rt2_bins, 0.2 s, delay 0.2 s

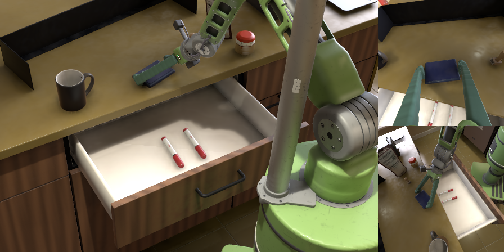R 616 558 224, 39 59 -71, 84 -54 0, 123. Camera -936 221 1416, 73 10 -67, 16 -99 2

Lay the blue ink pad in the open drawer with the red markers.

0 115 123 139 128 128 133 49
